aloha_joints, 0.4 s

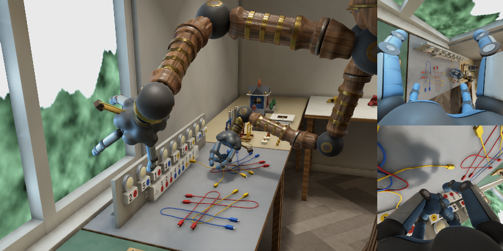R joints 9 7 5 100 37 -90 -66, 673 -210 80, 36 53 -77, 42 65 64, 0, tips 0 18 150, 22 0 179, 0 -24 111, -23 0 179. L joints -5 103 112 104 -61 -114 57, 704 454 439, 61 -61 -51, 56 -13 82, 195, tips 0 110 179, 110 0 179, 0 -110 179, -110 0 179. Torso joints 424. Base. Camera 186 1275 747, 37 -88 -29, -93 -38 -3
[-0.082, 1.797, 1.948, 1.818, -1.066, -1.984, 1.001, 1.00, 0.000, 0.110, 0.179, 0.110, 0.000, 0.179, 0.000, -0.110, 0.179, -0.110, 0.000, 0.179, 0.165, 0.120, 0.082, 1.738, 0.637, -1.579, -1.146, 0.00, 0.000, 0.018, 0.150, 0.022, 0.000, 0.179, 0.000, -0.024, 0.111, -0.023, 0.000, 0.179, 0.424, 0.000, 0.000, 0.000]

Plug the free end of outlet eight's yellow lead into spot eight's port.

[-0.083, 1.797, 1.947, 1.818, -1.067, -1.984, 1.001, 1.00, 0.000, 0.110, 0.179, 0.110, 0.000, 0.179, 0.000, -0.110, 0.179, -0.110, 0.000, 0.179, 0.159, 0.178, 0.031, 1.640, 0.712, -1.789, -1.446, 0.00, 0.000, 0.022, 0.148, 0.022, 0.000, 0.178, 0.000, -0.026, 0.114, -0.023, -0.001, 0.178, 0.423, 0.000, 0.000, 0.000]
